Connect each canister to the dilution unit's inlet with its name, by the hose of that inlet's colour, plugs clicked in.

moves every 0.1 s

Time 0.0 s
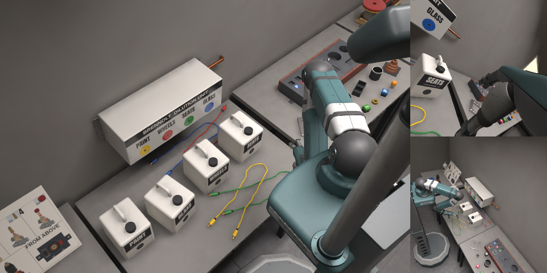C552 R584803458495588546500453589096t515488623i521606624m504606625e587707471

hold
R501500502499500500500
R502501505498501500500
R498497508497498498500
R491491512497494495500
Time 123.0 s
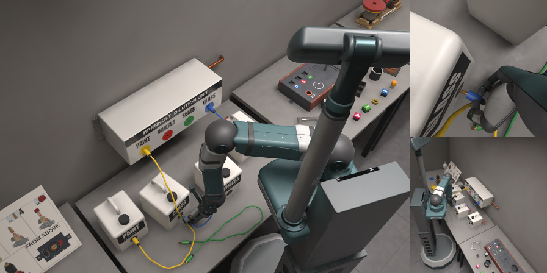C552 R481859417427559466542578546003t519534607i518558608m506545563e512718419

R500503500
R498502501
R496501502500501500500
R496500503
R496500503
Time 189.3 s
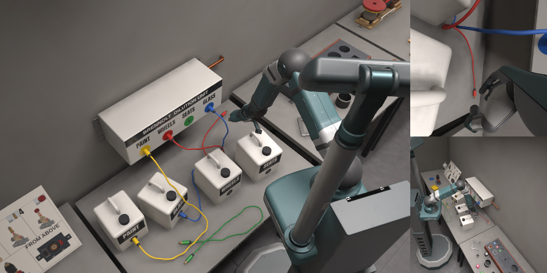C552 R543828527537580548407529523017t517524606i517570608m506543574e566694469

R495504510500502502500
R489510521501505504500
R484514531501507506500
R480516536500507507500
R479518537501507507500
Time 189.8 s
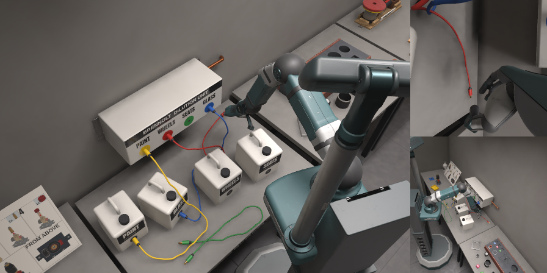C552 R537833537535582545407523531017t517524606i517570608m506543574e564704473

R479520537501508508500
R480523536502508508500
R482526535502507508500
R482526534503506508500
R481525534504506508500
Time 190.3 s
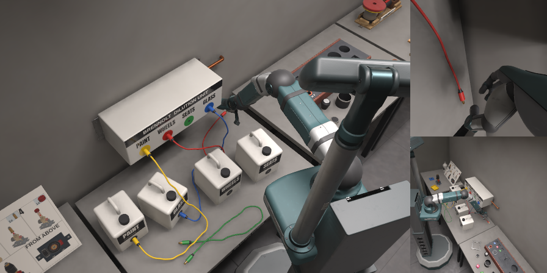C552 R526847559529586542411508545017t517524606i517570608m506543574e562727479

R484525528503505507500
R490527519502504505500
R495518510
R497507503
hold
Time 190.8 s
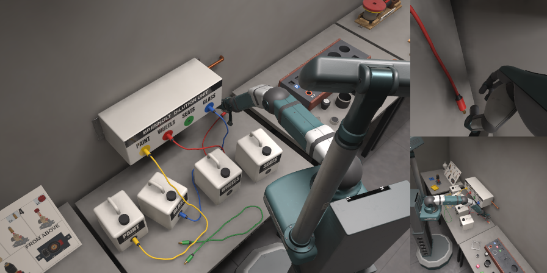C552 R521857568525587543414500550017t517524606i517570608m506543574e562746479

hold
R501514502t500503500i501496500
R502527504i501497499
R502529505500501500500t500510497i501491496m500500498
R502523505t500501499i500497499m500500501
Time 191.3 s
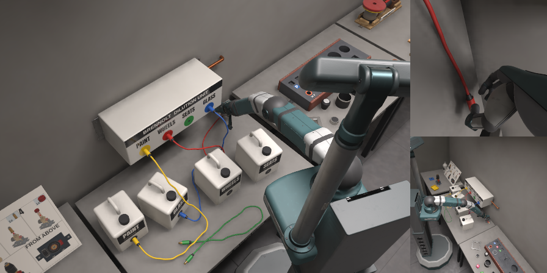C552 R522866570525587543414500551011t518528606i518565606m506543573e563758478

R501513502t500507498i501492498m500500498
Rt500498501i500500501m500500501
R500500500t500498502i499503502
Rt500496502i499506503
Rt500498501i499503501
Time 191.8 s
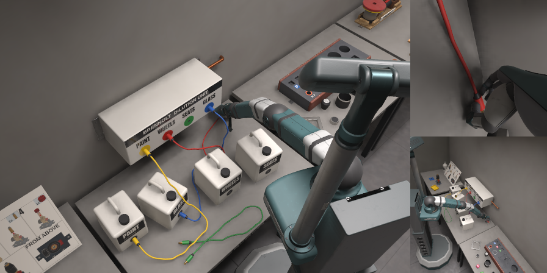C552 R522869570525587543414500551009t518529606i518564607m506543574e564763477

Ri500501500
hold
R499499499
Rt500505500i500495500
hold
R500499500i501495500
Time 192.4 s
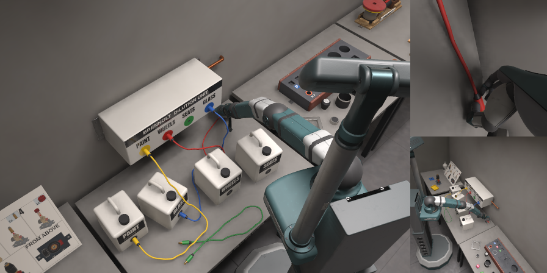C552 R522869570525587543414500551006t517531607i518562608m506543574e564763477

Rt500502500i501495500
Rt500502498i501495498
Rt501511494i502488493m500500497
Rt503519488i504482487
Rt503521487i504482487m500500497
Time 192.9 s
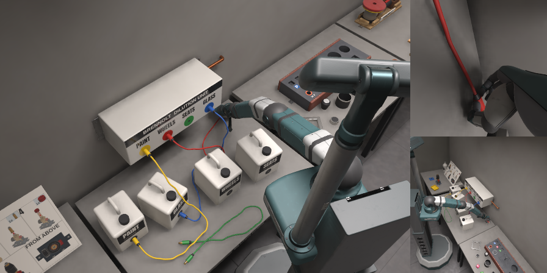C552 R522869570525587543414500551004t518532606i518559607m506543572e564763477

Rt503523486i505479487m500500497
Rm500500497
Rm500500497
Rt502523484m500500497
hold
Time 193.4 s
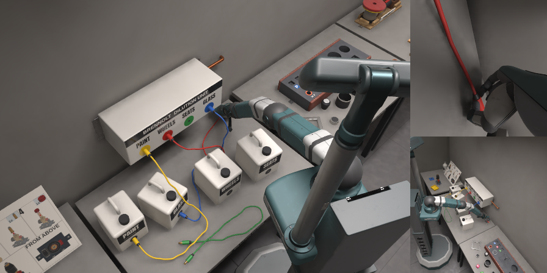C552 R522869570525587543414500551004t519533607i518559608m507543567e564762477

R501497500m500500497
R504485499501499499500
R511472498502498497500
R521465499503497495500i505479486m500501498
R531464502503497493500
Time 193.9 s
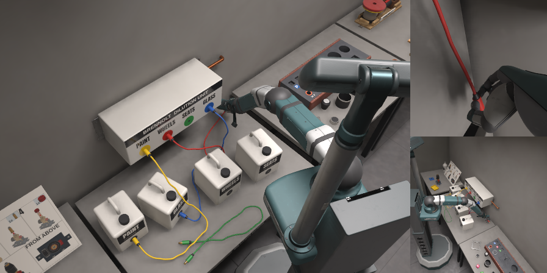C552 R527858570527584546413502548004t519533608i518559608m507544564e564746480

R537466503503498493500
R539468503504498493500
R540470502504498493500
R541471502503499493500
R541471500503500493500
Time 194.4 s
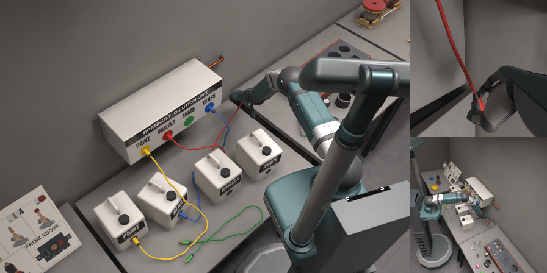C552 R549839571537576554412511546004t519533608i518559608m507544563e572724483

R540471499504500494500
R536475499503500495500
R529481499502501496500
R517489500
R506497500500500499500
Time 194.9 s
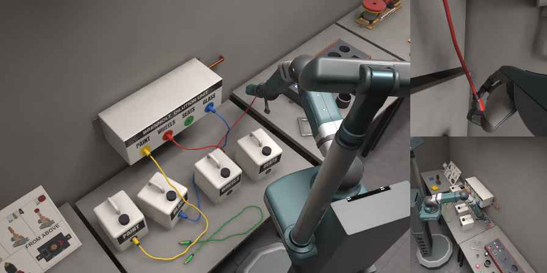C552 R563828570542570557413514547004t519533608i518559608m507544563e580711482

R502500500
hold
hold
R508497502500502500500
R518494504500504501500
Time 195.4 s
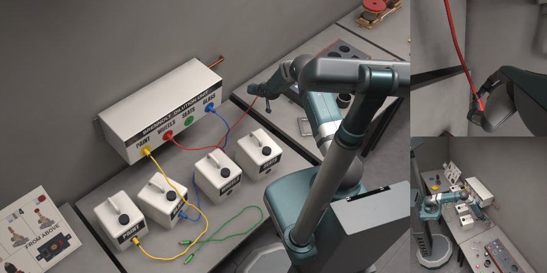C552 R566828571543570556413515548004t519533608i518559608m507544563e580711482

R525491506500505501500
R529489507500506501500
R530488507500507501500
R530488507500507501500
R530488507500506501500
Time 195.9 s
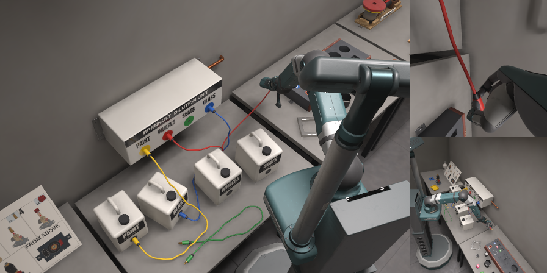C552 R580823574547572552419513557004t519533608i518559608m507544563e588707482

R530488507500506501500
R528490506500506501500
R524491505500505501500
R517494504500504501500
hold
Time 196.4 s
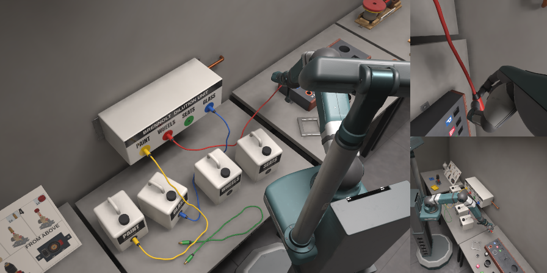C552 R593818577550573547424511565004t519533608i518559608m507544563e594704482

hold
hold
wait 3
R501500500
Rt500523483m500501500
hold
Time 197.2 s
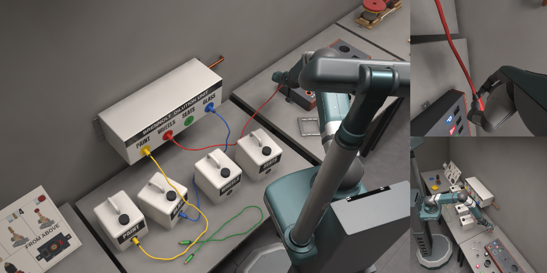C552 R594818577550573547424511565004t518533607i518559608m507545563e594704482

hold
hold
hold
B497500500
B486500500
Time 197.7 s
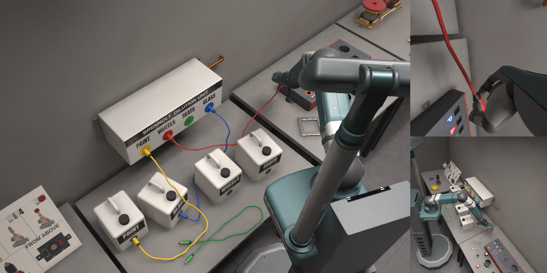C552 R594818576550573547424511565004t516534607i518560609m506545563e595704481

R500499499 B471500500
B460500500
B459500500
Rt504521485i505478483 B467500500
B482500500
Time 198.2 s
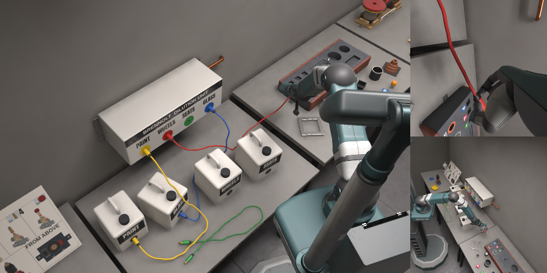C552 R600817557550573547424511565004t515534607i518560609m506545563e600704464

hold
hold
hold
hold
hold
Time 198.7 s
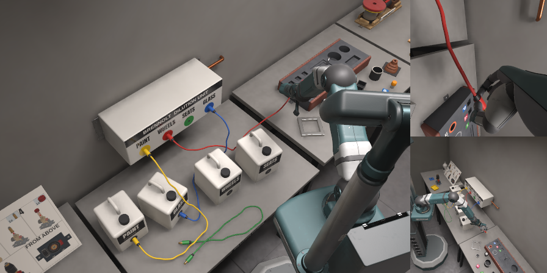C552 R600818558550573547424511565003t514534606i519560610m507545563e600704463

Rt506521486
hold
hold
hold
R491492496500497499500
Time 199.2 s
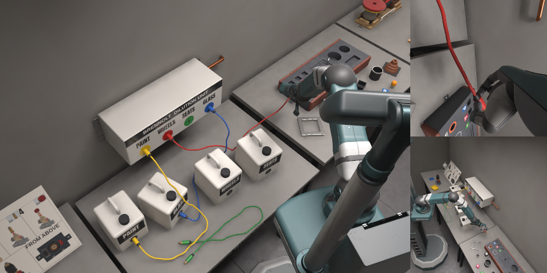C552 R599817557550573547424511564004t515534606i519560610m507545563e600704463

R480484491500494498500
R472478485500492497500
R468475482500491496500
R466474479499490496500
R466475476499490496500
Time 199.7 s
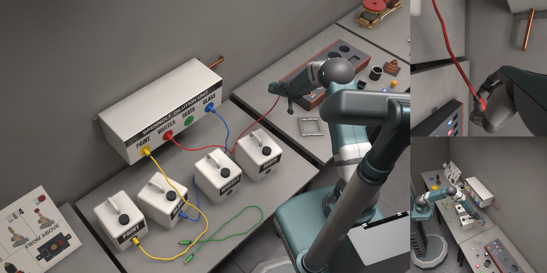C552 R583804549547569555416517551004t515534606i519560610m506545563e594692456

R465476473499490496500
R465477471499489496500
R467479469498489495500
R468482467498489495500t507521486
R469484464498489496500
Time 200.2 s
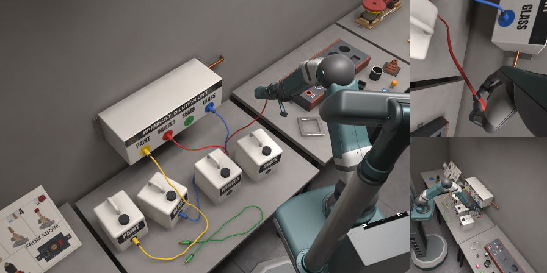C552 R565793532540567563409525532004t517534607i519560609m507545563e587679443

R470486461497489496500
R473489459497488495500
R475493458496488494500
R477496456496488494500
R480499454496488494500t500521487i504480486
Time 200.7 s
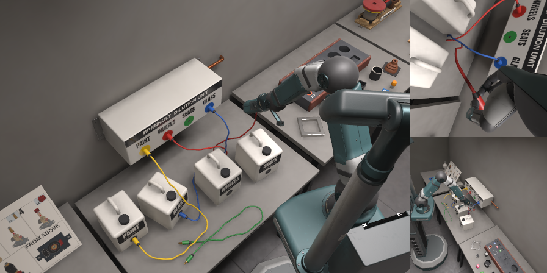C552 R551788509532567567407536509003t521534606i519558607m506545563e584669430

R483504452495488493500
R487508452494488493500
R491513453494488492500
R495518454495487492500
R499523456495488492500
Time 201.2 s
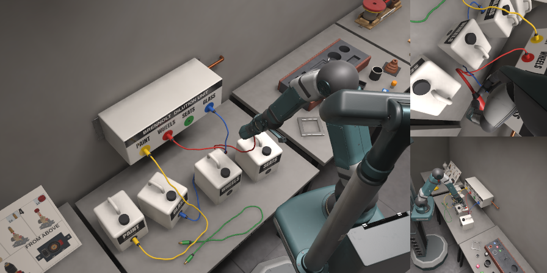C552 R546795484526569568414548484003t520534606i519559608m506545563e580665422

R503527457495488492500
R505530460495489492500
R506532463496490493500
R506535465496490494500
R505537466497490495500
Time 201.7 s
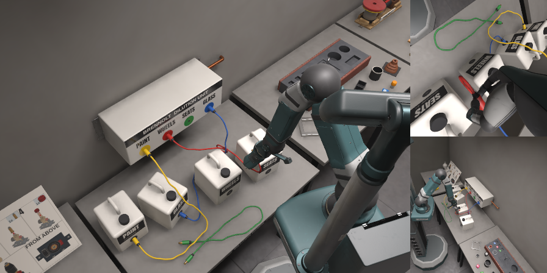C552 R550813463521571568426557464003t520534606i519559608m506545563e572671425

R502538467497490496500
R497538468497490496500
R493539468498490497500
R490539468499490499500
R486538469499490499500
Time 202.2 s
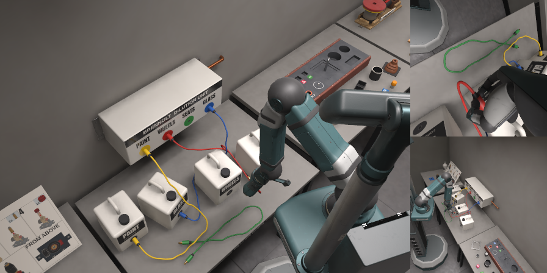C552 R547834447512572569438559449003t520534606i519559608m507545563e554688431

R482537471499490499500
R478537473499490500500
R475536476499491500500
R474533480499492500500
R474529484499492500500
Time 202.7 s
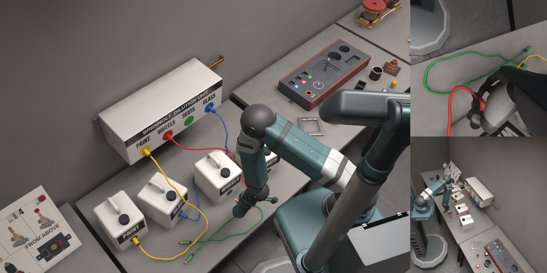C552 R536852436502573569447559439003t519534606i519559608m507545563e537708425

R477522488500494500500
R482516491500496500500
R489509495
hold
hold
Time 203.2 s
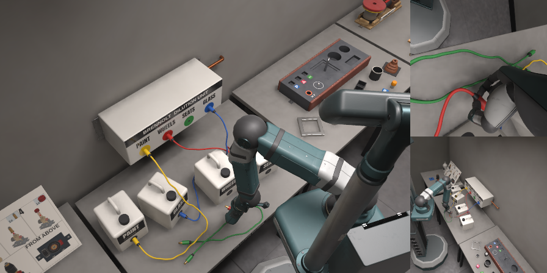C552 R528860433497573568451559435003t518534606i519559608m506545563e532716421

R500499498500500500500
hold
hold
R500500500
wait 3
Ri504479484
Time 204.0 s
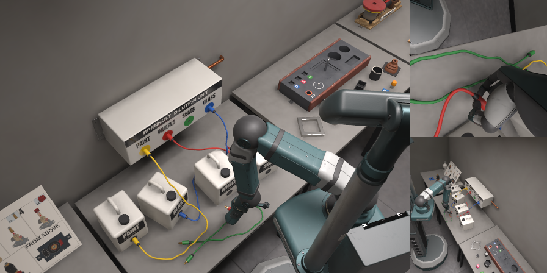C552 R528860433497573568452559435003t517534606i519559608m506545563e532715421

R502500503499503499500
R504500508497507497500
R506500512495511495500
R507500515494515494500
R507500517493516493500
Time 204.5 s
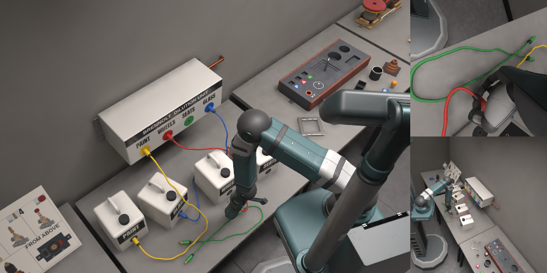C552 R531860438515578561444558440003t517534606i519559608m506545563e535714425

R507501518493515493500
R505501517494513494500
R502500515496511496500
R500500511498507497500
R499500506499503499500
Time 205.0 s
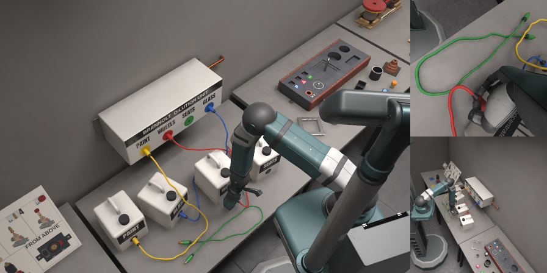C552 R533861445532580550438558447003t518534606i519559608m506545563e539713432

R500500501
hold
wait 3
R499499501
R498498502
R497499503
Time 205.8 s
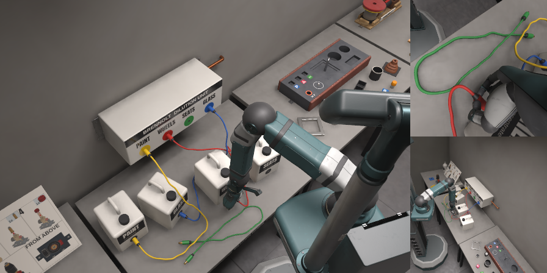C552 R533860446532580550438558447003t518534606i519559608m506545563e539713432

R497499503
R497500504
R497500504500501500500
R498500503
hold
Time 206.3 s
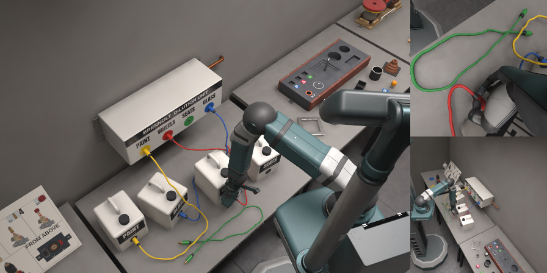C552 R532860447533580550438558447003t518534606i519559608m506545563e539713432

hold
R499500501500499501500
R499500500503496504500
R500499499507493508500t503520489i504479484
R501499498509492509500
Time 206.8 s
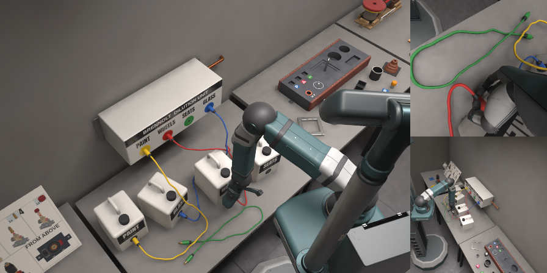C552 R531860447523579557437557447003t518534606i519559608m506545563e539713432

R501499498509492509500
R501499498509492509500
R502498498509492508500
R501498499506495505500
hold
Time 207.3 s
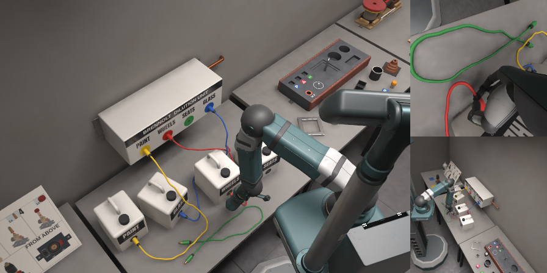C552 R531860447506572569437556447004t518533607i519559608m507545563e538716432

hold
hold
hold
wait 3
R501499499499502500500
R501499498498504500500
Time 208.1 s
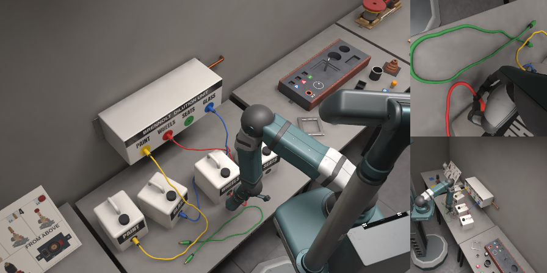C552 R531860447507573568436556448004t518533607i519559608m506545563e538716432

hold
R498499502
R480500523500502500500
R464501541500504500500
R469500535
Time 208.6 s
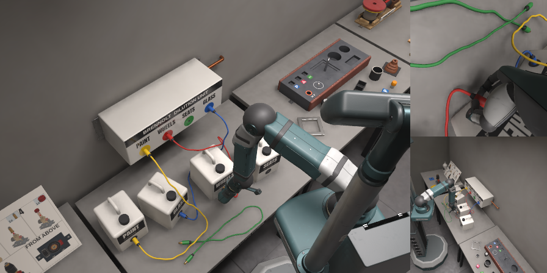C552 R523860457510573567433555450003t521534606i518558608m507545563e539716433

R488500515
hold
hold
hold
hold
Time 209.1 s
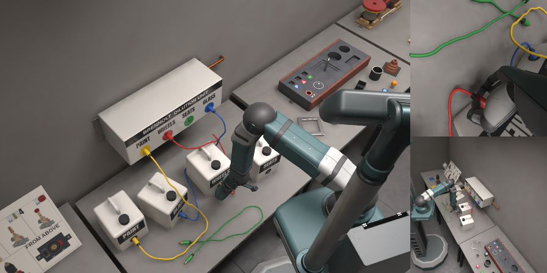C552 R521860459511573567433555450003t519534606i518558608m506545563e540716434

hold
Rt501519489i504480485
Rt501510496i502489494
Rt501500500i500499500
Rt501497501i500502500
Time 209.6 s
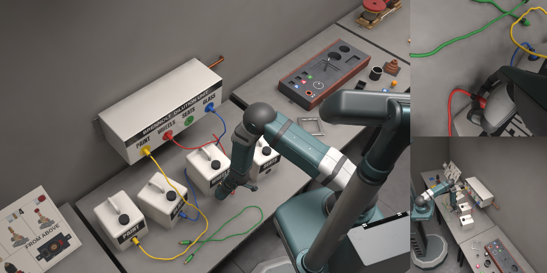C552 R521860459511573567433555450005t519533607i518560609m507545563e540716434

Rt500496500i500504499
R501501499t499494501i499506499m500499503
R502501498t498495500m500498507
R502501498t498499500m500498507
Rm500499507
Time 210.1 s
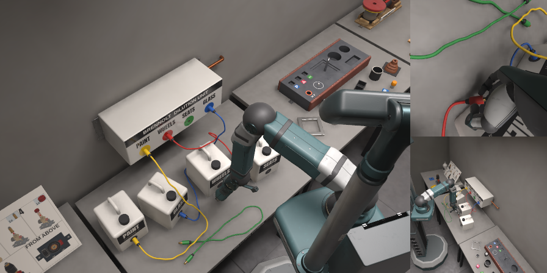C552 R522860458511573567433555450012t518527607i517566608m506543570e540716434

Rm500500505
Ri500499500
hold
hold
hold
R501507505500501500500m500500501
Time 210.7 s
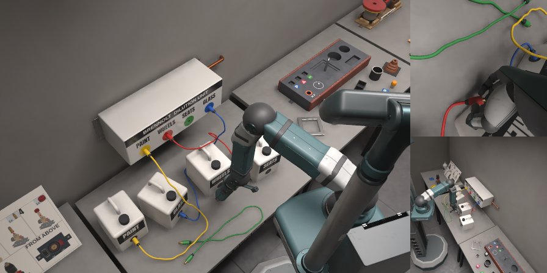C552 R522860458511573567433555450011t517528607i517566608m507543574e540716434

R502514510500502500500t501505500i501495500
R502511508500502500500
Rt500504500i500495500
Ri501495500
Rt500503497i501494497m500500499
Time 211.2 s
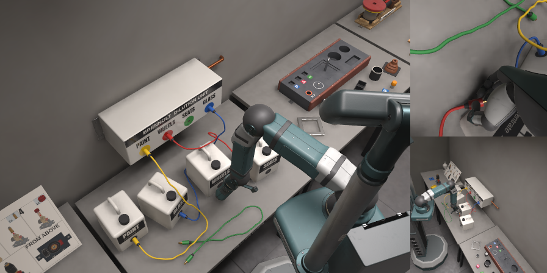C552 R523864461512573567432555452003t518533607i518559608m507543574e540720436

Rt501509494i502490494m500500497
Rt501509495i501491495
Rt501508497i501493497m500500497
Rt501508498i501493498m500500497
Rt499499503i499500504m500500503
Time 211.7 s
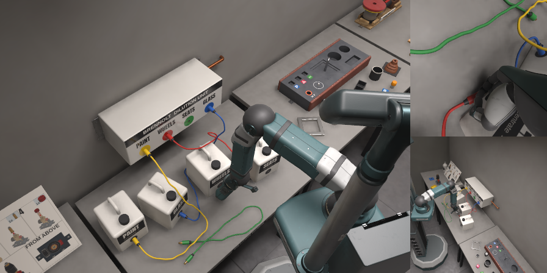C552 R522864461512573567432555452000t518540604i520551605m507543570e540720436

Rt499500503i499499503
Rt499502502
Rt500504500i500499500
R501499500t501505497i501495497m499501500
R506493495499503501500t501501498i501499498
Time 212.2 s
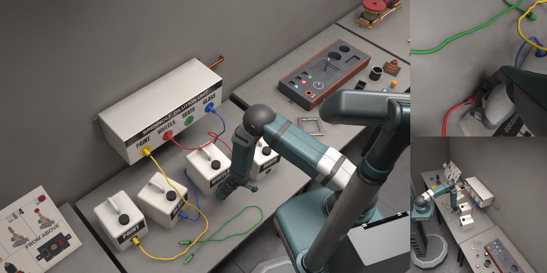C552 R523864460513573567432555452000t517541606i519552608m506543574e540720436

R511485489498507502500t500493500i499508499
R512484490497511504500t500486500i498516500m500500501
R509487494496515505500t499485501i497516501
R507492498495517505500
R505494501495517505500
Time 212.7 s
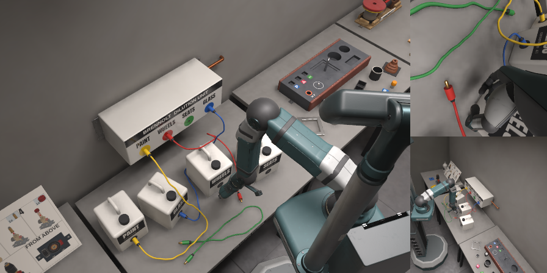C552 R528857456522579557417546468016t517525607i517569608m506543574e542713436

R504494501496516505500i500501500
R504494501496516505500
R505494501495517505500
R506494501495517505500
R506493501496517506500
